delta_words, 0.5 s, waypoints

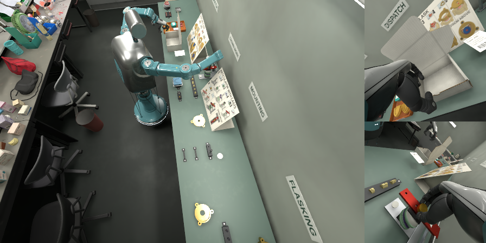R 203 1034 1068, 0 100 -1, -32 0 95, 21, tips 15 29 125, 24 64 126, 7 65 125. L -222 995 1529, 1 100 0, -93 1 -37, 24, tips 16 -20 106, 16 -74 107, 6 -43 74. Base. Camera 1168, -3 90 44, 100 3 0

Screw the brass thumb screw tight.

R left 1 down 1 near 1 cw 49 close 17t503519494i499490497m499490496 L right 0 open 1t500500500i500500500m500500500 B500500500
